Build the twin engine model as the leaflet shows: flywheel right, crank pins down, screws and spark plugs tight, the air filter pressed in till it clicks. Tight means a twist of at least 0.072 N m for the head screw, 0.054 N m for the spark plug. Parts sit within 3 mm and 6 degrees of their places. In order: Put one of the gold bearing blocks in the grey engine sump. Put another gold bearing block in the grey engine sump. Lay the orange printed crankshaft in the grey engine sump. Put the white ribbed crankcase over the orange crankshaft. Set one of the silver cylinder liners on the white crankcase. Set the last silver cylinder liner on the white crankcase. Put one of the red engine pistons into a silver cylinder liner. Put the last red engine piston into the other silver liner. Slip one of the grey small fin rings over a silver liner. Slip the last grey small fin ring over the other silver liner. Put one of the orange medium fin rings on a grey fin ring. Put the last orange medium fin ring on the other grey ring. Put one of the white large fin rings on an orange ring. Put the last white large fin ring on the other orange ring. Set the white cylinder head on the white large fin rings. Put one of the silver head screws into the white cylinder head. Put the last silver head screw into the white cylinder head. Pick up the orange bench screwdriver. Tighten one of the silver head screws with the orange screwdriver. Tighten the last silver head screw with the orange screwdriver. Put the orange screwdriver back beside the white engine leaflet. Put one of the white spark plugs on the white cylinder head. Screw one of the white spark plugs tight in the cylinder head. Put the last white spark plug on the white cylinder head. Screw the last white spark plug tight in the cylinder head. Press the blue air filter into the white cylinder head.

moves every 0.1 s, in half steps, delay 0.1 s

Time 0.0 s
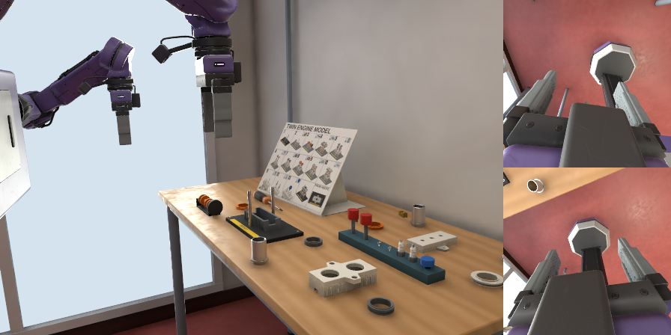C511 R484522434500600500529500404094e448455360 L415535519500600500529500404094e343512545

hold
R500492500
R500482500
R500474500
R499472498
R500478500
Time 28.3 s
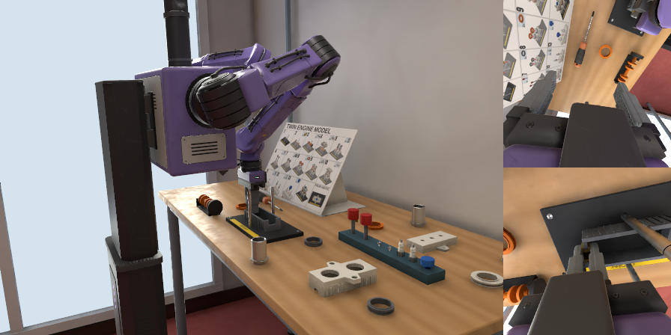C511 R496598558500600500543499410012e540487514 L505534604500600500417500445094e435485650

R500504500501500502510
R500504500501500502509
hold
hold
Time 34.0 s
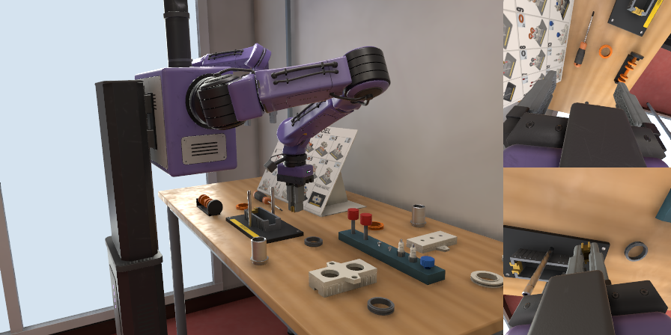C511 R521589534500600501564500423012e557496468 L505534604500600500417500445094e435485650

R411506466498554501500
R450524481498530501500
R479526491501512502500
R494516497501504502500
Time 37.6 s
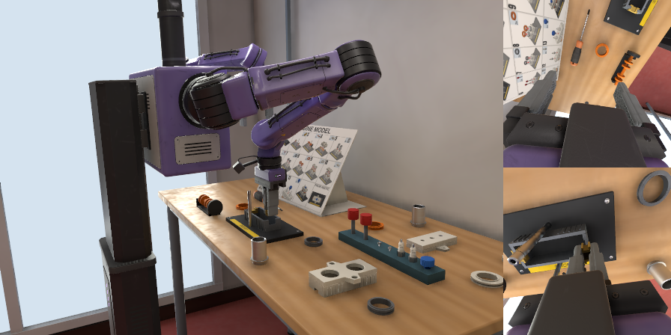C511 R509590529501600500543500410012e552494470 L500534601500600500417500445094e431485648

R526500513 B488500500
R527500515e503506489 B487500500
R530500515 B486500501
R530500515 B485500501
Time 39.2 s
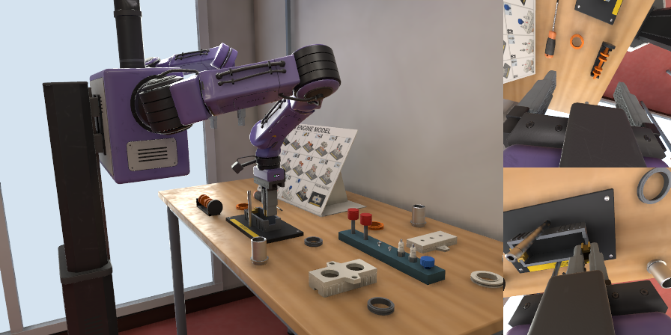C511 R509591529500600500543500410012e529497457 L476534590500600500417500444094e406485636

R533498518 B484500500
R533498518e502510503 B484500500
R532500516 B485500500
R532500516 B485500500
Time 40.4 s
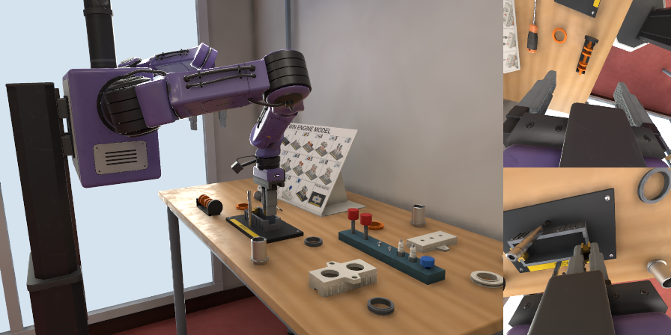C511 R509590529501600500543500410012e515499454 L462534583500600500417500444094e392485629

R510500506 B495500500
R507500505
B498500500
hold
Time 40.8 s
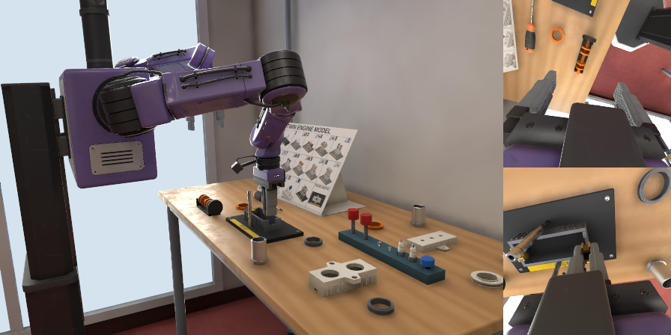C511 R509590529501600500544500410012e514499454 L461534582500600500417500444094e391485628

hold
hold
R503506501
R505510501
R505510501
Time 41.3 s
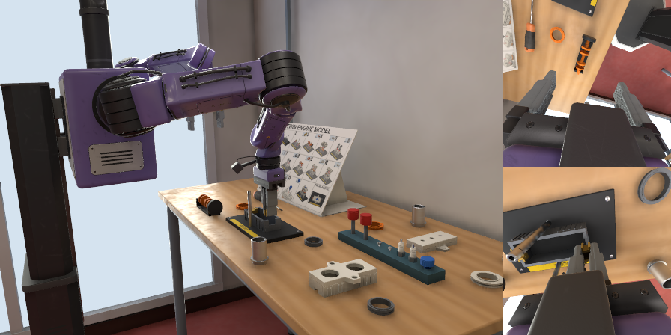C511 R509591529501600500543500410012e514499454 L461534582500600500417500444094e391485628

hold
R502502499
hold
hold
R500502500507502500500
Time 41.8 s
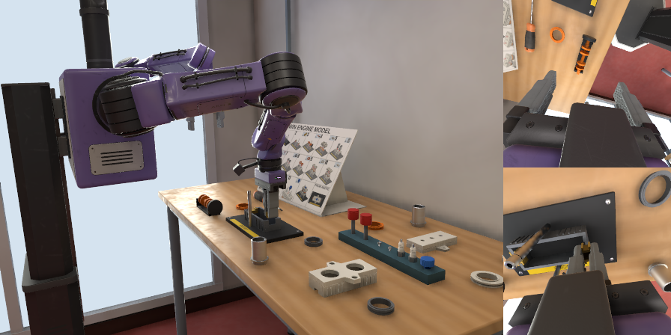C511 R510592529501600500543500410012e514500454 L461534582500600500417500444094e391485628

R503504501520502502500
R503506501529500502500
R503508498533500502500
R501506497529500502500
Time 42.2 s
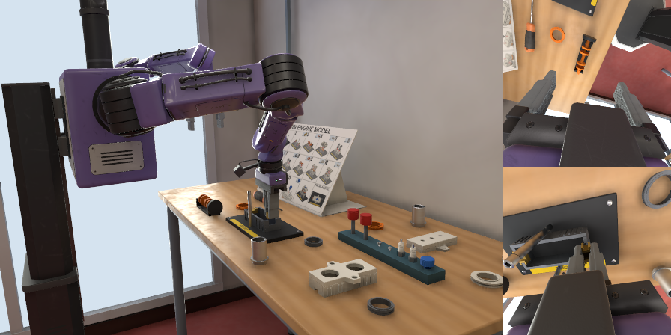C511 R510593529500599511543510410012e514502447 L461534582500600500417500444094e391485628

R502506499519500501500
R499504503
R498504504
R496502505e501506502
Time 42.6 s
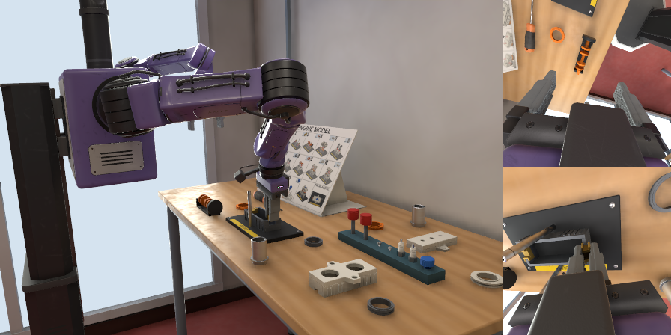C511 R510594529499598521543519412012e514504442 L461534582500600500417500444094e391485628

R494502501e500508504
R496502500498500501500
R495502499496500500500
R497502499490500499500
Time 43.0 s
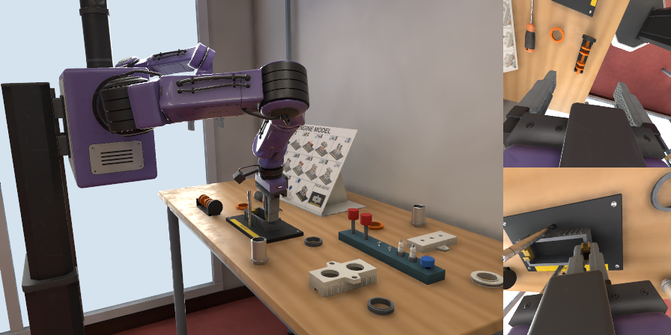C511 R510594529499598520543519412012e514504442 L461534582500600500417500444094e391485628

R497504499481500499500
R500504500475500501500
R500506500470500501500
R500506500472500500500
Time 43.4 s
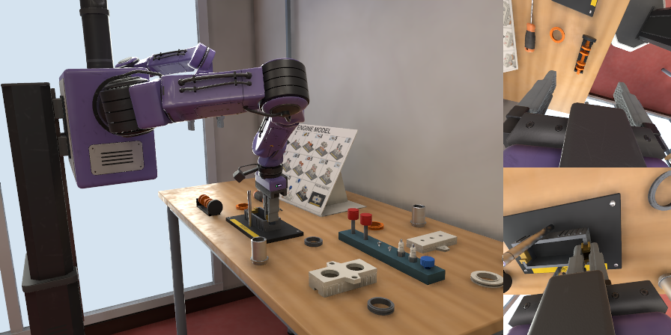C511 R510594530500599510543510410012e514502450 L461534582500600500417500444094e391485628

R500508500
R502510499
R502512499
R500512500e501514502
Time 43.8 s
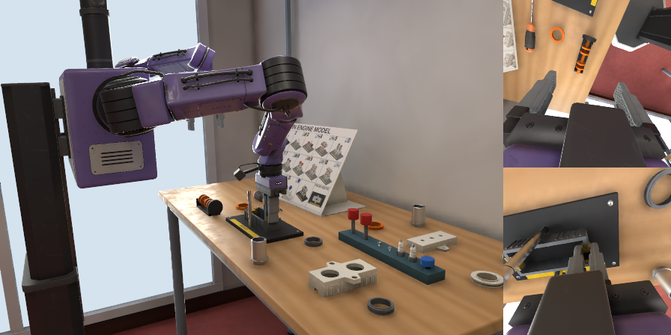C511 R510596529500600500543500410012e514502455 L461534582500600500417500444094e391485628

R500512500
hold
hold
R500502500
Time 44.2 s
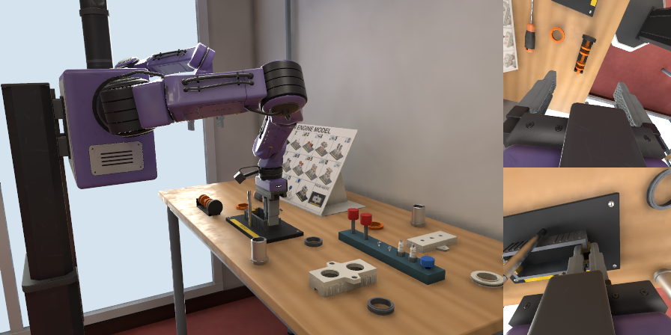C511 R510598530500600500543500410012e514503455 L461534582500600500417500444094e391485628

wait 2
R500502500500500500510 L499526505500502500460
R500502500500500500509 L497556511500504500460
L495600519500506500460
R500496500 L493630525500510500472
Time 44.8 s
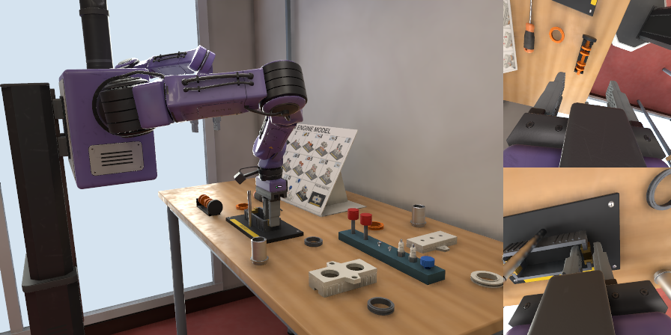C511 R510598529500600500543500410021e514504455 L461539583500600500416500445054e390489630

R502474499 L493652527500510500500
R506450490 L491658528500512500500e492570514
R529448454e498472441 L490654527502512499500e493568511
R555460411e496482401 L491640524502510499500
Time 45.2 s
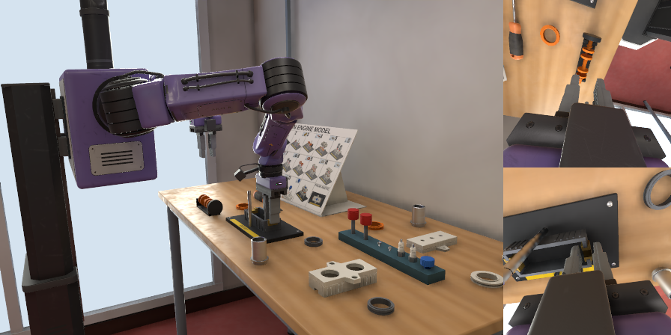C511 R510593529500600501543501410021e514500452 L460564588499600500413499451026e389500632

R576480376498502501500e490496374 L492612518502508499500
R586490361e481504366 L496578514
R589498357e472510371 L498544508
R589500357e464516378 L499520505499502498500
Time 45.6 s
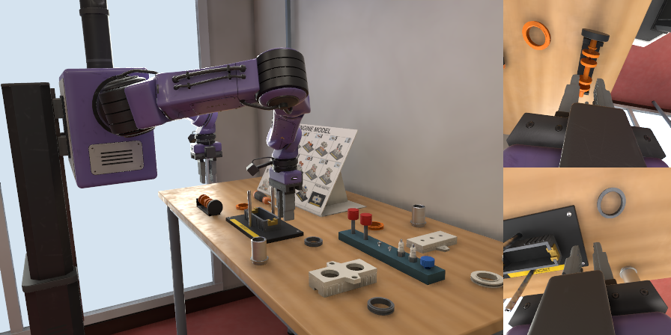C511 R524589506500600501542501409021e511500430 L459583591499600500411499455026e389506633

R589500357498502501500
R589500357
R589500354
R589502357e453516423
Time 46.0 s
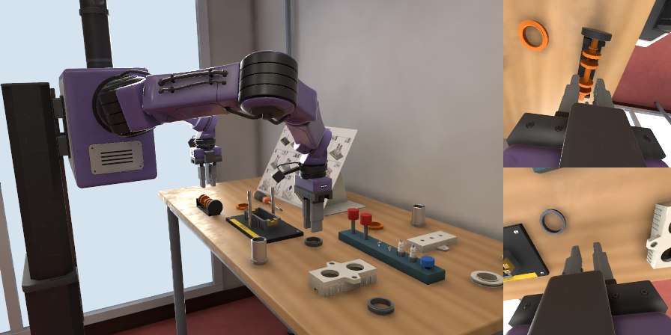C511 R537589485499600501542501409021e504502413 L458584591500600500411500455026e389506633

R584500364499502498500e460520438
R576500376e465516451
R561498401e478512469 L500498500
R544500428
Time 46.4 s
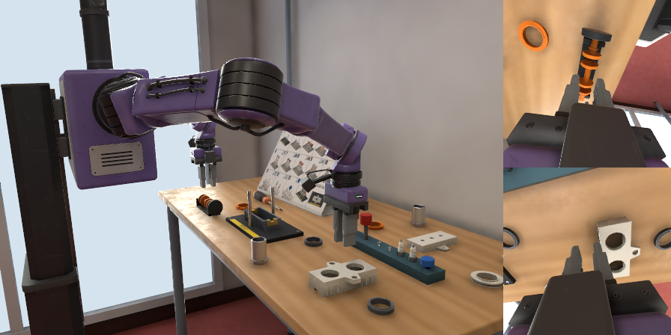C511 R551589463500600501541501409021e498505404 L459584591500600500411500455026e389506633

R524500461
R511500482
hold
hold
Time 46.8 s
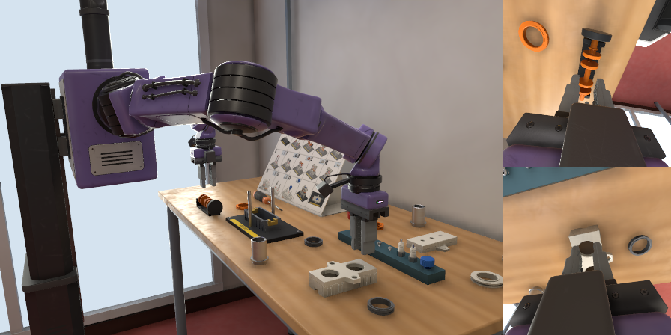C511 R555589456500600500541500409021e497506402 L459584591500600500411500455026e389506633

R500500500
hold
L498510504502500499500
L490530510503502494500
L487552514505504493500
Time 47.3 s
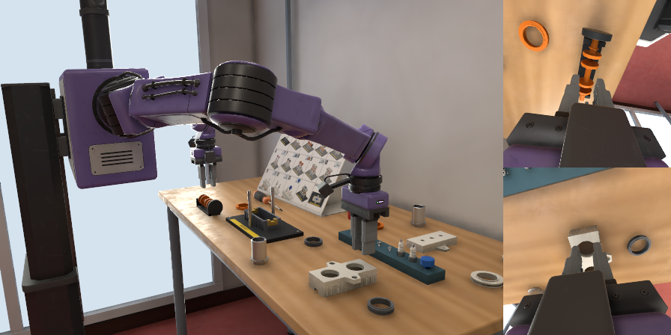C511 R556589456500600500541500409021e497506402 L458585592501600501411501455026e388507633

L488566511
L494566506
L498560501
L500544500
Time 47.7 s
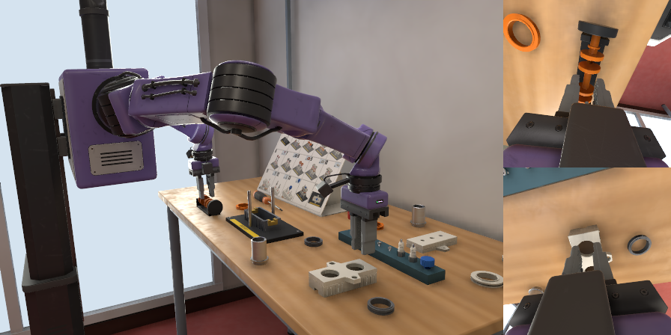C511 R555589456500600500541500409021e497506402 L457597593503600502410504457026e389510633

L500526500
hold
hold
hold
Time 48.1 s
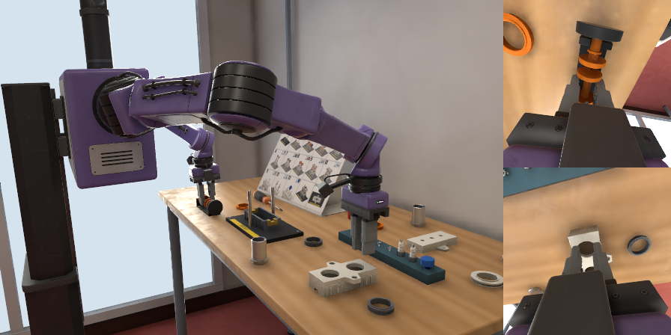C511 R555589456500600500541500409021e497506402 L457600593503600502410504457026e390511633

hold
L500500500500500500474
hold
hold
hold
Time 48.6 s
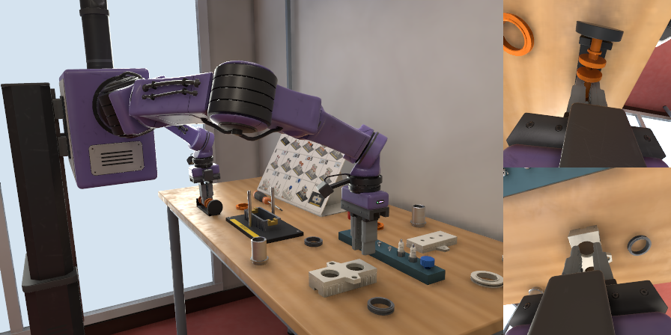C511 R555589456500600500541500409021e497506402 L457600593503600502410504457011e390511633

L499484498
L501458497
L508422491e487480501
L520386479e502466499
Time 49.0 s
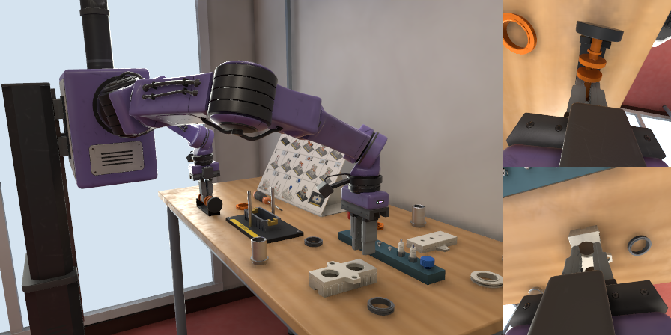C511 R555589456500600500541500409021e497506402 L457594593504600502410504457011e388509633

L541372458e533456497
L563378434e582446490
L584402410499500503500
L602428393
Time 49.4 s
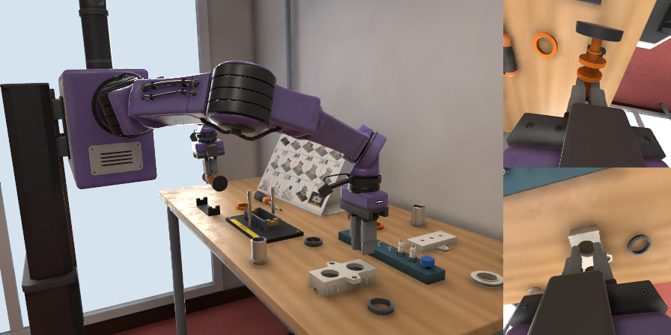C511 R555589456500600500541500409021e497505403 L466574584503600502410504457011e398501631

L609448384498500504500e658452442
L613458380e653462426
L614466377e643476416
L614478377497500499500e634488404
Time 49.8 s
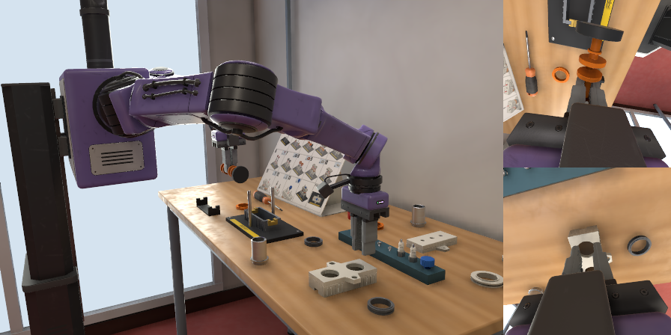C511 R556589456500600500541500409021e497506402 L485566564501600502410501457011e425493620

L605512386496500500500e620510404
L594558402e602540412
L569602428497500499500e578566430
L541628458e550578455
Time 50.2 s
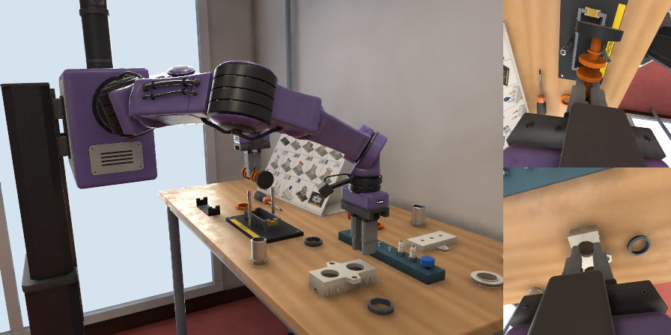C511 R556589456500600500541500409021e497505402 L502575546499600501410499457011e443498604

L518624483e527570475
L504600495e514556488
L500566500
hold
